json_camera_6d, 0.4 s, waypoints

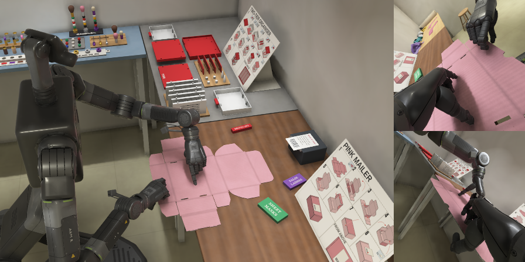R -144 251 1699, 25 43 87, 49 -83 27, 31, tips 16 15 108, 16 78 108, 6 44 74, -10 40 66, -21 39 60. L -21 165 1779, 0 76 65, -24 -63 74, 73, tips 16 13 123, 15 -106 123, 6 -44 74, -10 -40 66, -21 -39 60. Base. Camera 2088, 1 -76 -65
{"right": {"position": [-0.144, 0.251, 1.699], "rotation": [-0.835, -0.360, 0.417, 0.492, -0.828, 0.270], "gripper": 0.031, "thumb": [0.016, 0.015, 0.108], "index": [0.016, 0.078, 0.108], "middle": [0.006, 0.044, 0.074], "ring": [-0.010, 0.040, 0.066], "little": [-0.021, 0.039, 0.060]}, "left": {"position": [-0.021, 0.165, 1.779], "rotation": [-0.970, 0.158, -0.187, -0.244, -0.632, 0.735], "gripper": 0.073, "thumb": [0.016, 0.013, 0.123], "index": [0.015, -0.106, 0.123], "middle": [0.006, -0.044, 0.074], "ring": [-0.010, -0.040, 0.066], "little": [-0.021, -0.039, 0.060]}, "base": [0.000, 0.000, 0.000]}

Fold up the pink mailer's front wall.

{"right": {"position": [-0.139, 0.256, 1.704], "rotation": [-0.835, -0.360, 0.417, 0.490, -0.831, 0.263], "gripper": 0.029, "thumb": [0.016, 0.017, 0.107], "index": [0.016, 0.077, 0.107], "middle": [0.006, 0.044, 0.075], "ring": [-0.010, 0.040, 0.067], "little": [-0.021, 0.039, 0.059]}, "left": {"position": [-0.021, 0.172, 1.788], "rotation": [-0.969, 0.157, -0.191, -0.247, -0.642, 0.726], "gripper": 0.058, "thumb": [0.011, 0.004, 0.125], "index": [0.015, -0.100, 0.125], "middle": [0.006, -0.044, 0.074], "ring": [-0.010, -0.040, 0.066], "little": [-0.021, -0.039, 0.060]}, "base": [0.000, 0.000, 0.000]}
